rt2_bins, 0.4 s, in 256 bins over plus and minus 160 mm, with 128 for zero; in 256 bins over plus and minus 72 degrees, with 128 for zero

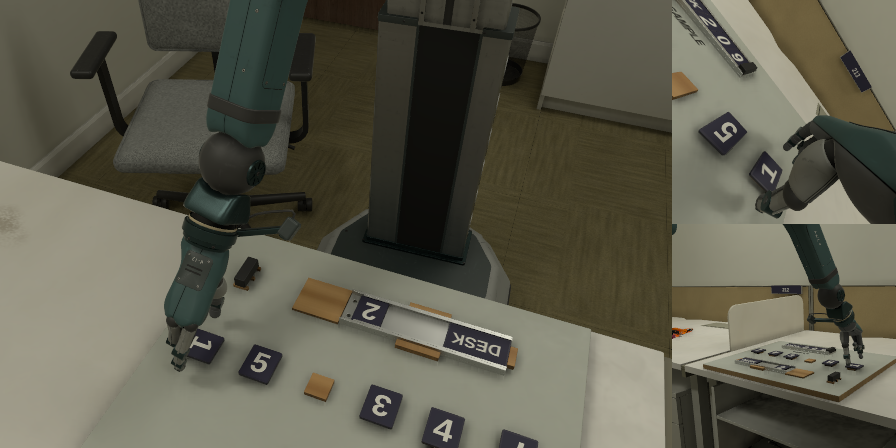R 701 -168 54, -1 -16 -99, 100 -6 0, 48, tips 15 3 124, 15 90 125, 6 43 74. Camera 1059 136 689, -68 -22 -70, -31 95 0

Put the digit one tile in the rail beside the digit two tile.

0 128 128 115 128 128 128 146 128 132 128 128 123 128 128 128 128
